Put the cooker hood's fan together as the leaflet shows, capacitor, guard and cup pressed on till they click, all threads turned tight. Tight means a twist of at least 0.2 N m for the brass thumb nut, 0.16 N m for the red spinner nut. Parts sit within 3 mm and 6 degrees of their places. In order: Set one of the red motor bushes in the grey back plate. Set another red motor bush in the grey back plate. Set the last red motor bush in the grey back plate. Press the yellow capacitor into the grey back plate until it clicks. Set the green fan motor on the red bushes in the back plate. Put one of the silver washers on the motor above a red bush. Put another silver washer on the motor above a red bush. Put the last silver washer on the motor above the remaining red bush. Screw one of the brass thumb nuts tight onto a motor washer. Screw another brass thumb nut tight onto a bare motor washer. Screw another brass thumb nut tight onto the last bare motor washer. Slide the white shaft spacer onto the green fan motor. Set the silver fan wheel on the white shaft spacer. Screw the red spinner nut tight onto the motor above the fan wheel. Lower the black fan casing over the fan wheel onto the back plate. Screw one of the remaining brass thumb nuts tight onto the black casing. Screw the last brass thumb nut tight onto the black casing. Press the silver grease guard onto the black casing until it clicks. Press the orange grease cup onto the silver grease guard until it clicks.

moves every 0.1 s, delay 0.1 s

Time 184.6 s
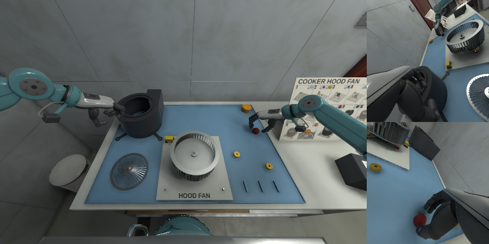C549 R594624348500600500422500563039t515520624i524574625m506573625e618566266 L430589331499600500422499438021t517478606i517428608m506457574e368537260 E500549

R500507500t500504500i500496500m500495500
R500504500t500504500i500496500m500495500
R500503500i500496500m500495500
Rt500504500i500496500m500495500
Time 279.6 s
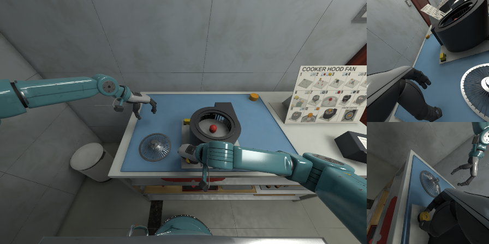C549 R504625308511599513423500564008t513531623i517563625m507545563e590587279 L453607359500600500422500438060t515491624i524416625m507416625e392538291 E500549

R499500500500518500500
R499500500500515499500
R500500500500511499500
R500499500500508500500t511528489
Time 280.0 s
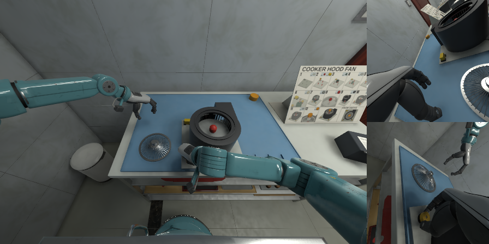C549 R504625308513599510437500578008t511531623i517562625m507545563e585590278 L453607359500600500422500438060t515491624i524416625m507416625e392538291 E500549

R500499500500506500500
R500500500500506500500
R500500500500507499500t512529488e494501502
R500500500500507499500
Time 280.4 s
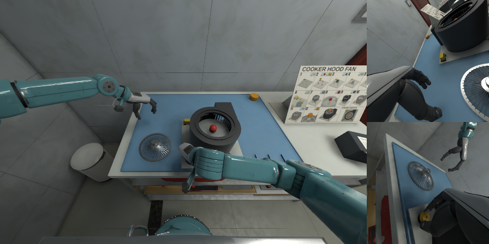C549 R504625308514599509445500583008t511531623i517562625m507545563e583592277 L453607359500600500422500438060t515491624i524416625m507416625e392538291 E500549

R500500500500507500500
R500499500500507500500
R500499500500507500500t513529488
R500500500500507500500
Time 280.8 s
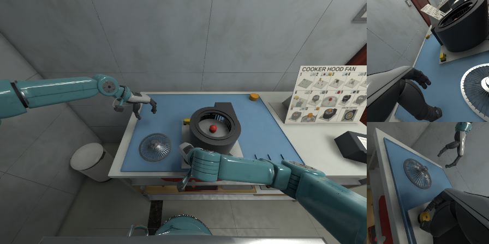C549 R504625308515599508454500589008t512530623i518562625m507545563e579593277 L453607359500600500422500438060t515491624i524416625m507416625e392538291 E500549

R500500500500507500500
R500500500500506499500t514529487
R500500500500507499500
R500500500500507500500
